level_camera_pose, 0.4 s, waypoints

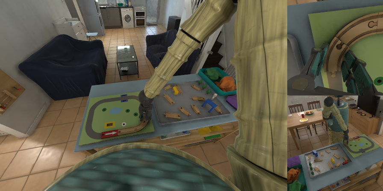R 13 621 351, 0 100 1, -98 -1 21, 43. Base. Camera 661, 0 73 68, 100 0 0
R503655338500600501402499521043 B500500500

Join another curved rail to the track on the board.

R503657338499600501402499520033
